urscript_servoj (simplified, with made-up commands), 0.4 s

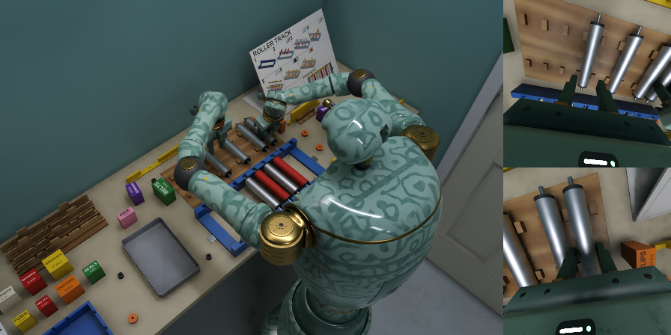R joints 94 22 -112 77 -119 68 -143, 594 -129 880, 26 3 -97, 9 -100 -1, 36. L joints 91 17 -88 68 119 -107 91, 572 100 969, 0 0 -100, 10 -99 0, 36. Torso joints 338. Base. Camera -296 609 2134, 49 -38 -79, -59 -80 1
right: servoj([1.6415, 0.3861, -1.9521, 1.3353, -2.0727, 1.1803, -2.5006])
right: rq_move(171)
left: servoj([1.5946, 0.2973, -1.5374, 1.1855, 2.0832, -1.8693, 1.5853])
left: rq_move(171)
set_torso([0.338])
set_base([0.000, 0.000, 0.0000])

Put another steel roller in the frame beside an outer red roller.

right: servoj([1.6363, 0.3815, -1.9557, 1.3304, -2.0786, 1.1760, -2.4949])
left: servoj([1.5944, 0.2969, -1.5373, 1.1845, 2.0833, -1.8693, 1.5848])
